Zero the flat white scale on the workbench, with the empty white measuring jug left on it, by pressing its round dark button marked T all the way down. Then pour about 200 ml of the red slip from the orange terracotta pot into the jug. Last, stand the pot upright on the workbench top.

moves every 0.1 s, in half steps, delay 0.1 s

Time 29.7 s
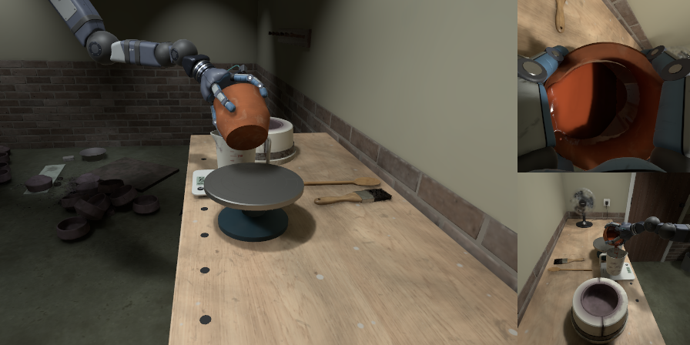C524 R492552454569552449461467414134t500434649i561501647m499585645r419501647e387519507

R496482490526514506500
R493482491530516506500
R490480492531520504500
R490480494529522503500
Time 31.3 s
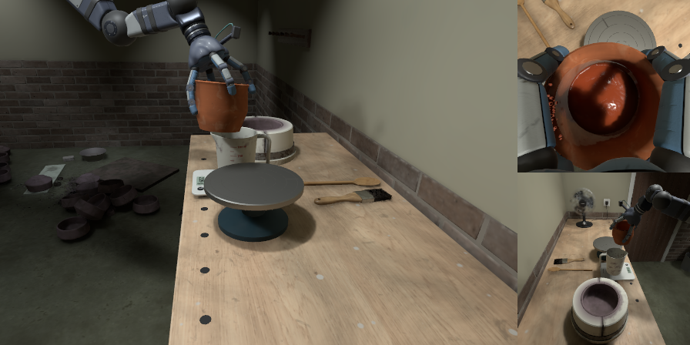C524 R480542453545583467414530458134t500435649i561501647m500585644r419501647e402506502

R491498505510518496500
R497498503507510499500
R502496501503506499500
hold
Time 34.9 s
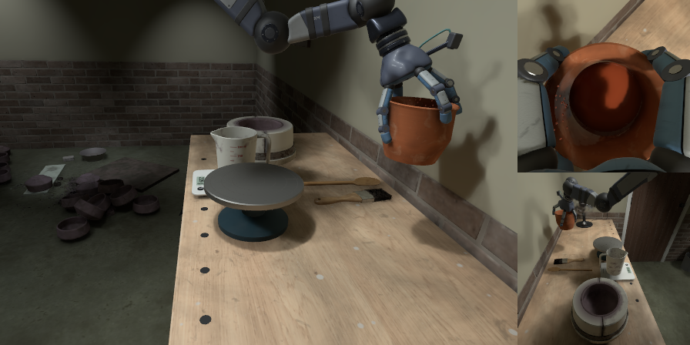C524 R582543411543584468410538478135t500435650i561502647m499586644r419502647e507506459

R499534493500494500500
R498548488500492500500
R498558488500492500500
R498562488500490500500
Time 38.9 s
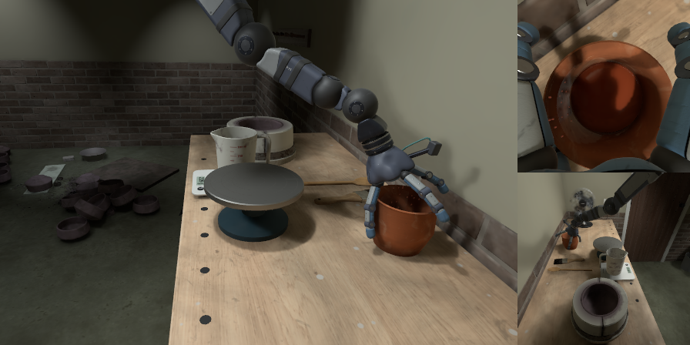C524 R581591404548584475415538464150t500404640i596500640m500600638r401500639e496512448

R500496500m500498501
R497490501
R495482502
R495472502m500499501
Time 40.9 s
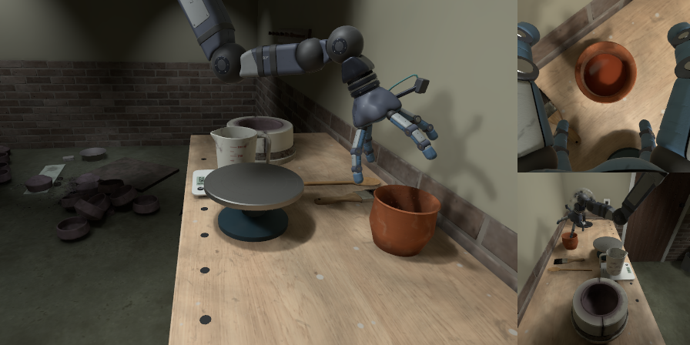C524 R571563409548584475415538464150t500404640i596500640m500596640r403500640e482523455

hold
hold
hold
hold
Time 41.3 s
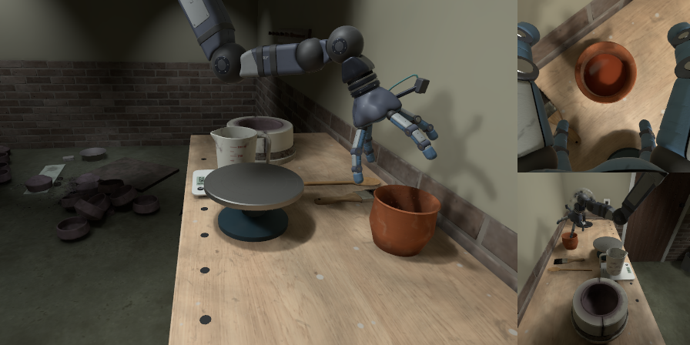C524 R571563409548584475415538464150t500404640i596500640m500596640r403500640e482523455

hold
hold
hold
hold
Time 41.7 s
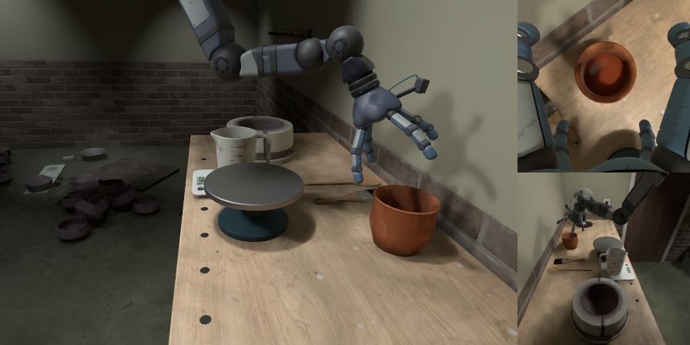C524 R571563409548584475415538464150t500404640i596500640m500596640r403500640e482523455

hold
hold
hold
hold
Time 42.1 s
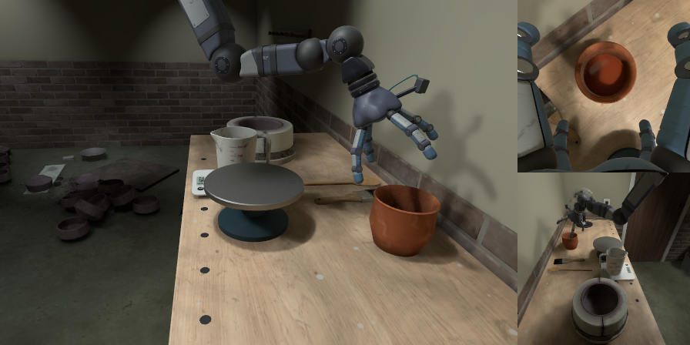C524 R571563409548584475415538464150t500404640i596500640m500596640r403500640e482523455

done
